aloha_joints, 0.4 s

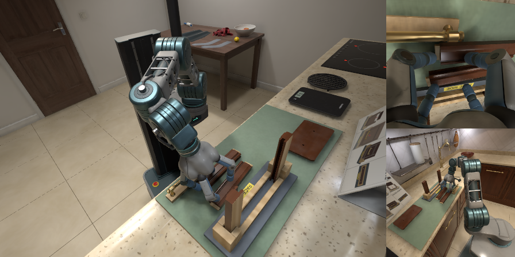R joints -31 74 34 75 -55 67 -54, 596 -84 997, 15 30 -94, 43 84 33, 78, tips 0 -48 157, 48 0 157, 0 49 157, -48 0 157. Torso joints 587. Base. Camera 899 -276 1500, -70 34 -63, 50 86 -9
[-0.545, 1.297, 0.599, 1.313, -0.964, 1.171, -0.938, 0.49, 0.000, -0.048, 0.157, 0.048, 0.000, 0.157, 0.000, 0.049, 0.157, -0.048, 0.000, 0.157, 0.587, 0.000, 0.000, 0.000]

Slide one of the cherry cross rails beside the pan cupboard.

[-0.711, 1.402, 0.540, 1.405, -0.875, 1.137, -0.973, 0.49, 0.000, -0.048, 0.157, 0.048, 0.000, 0.157, 0.000, 0.050, 0.157, -0.048, 0.000, 0.157, 0.587, 0.000, 0.000, 0.000]
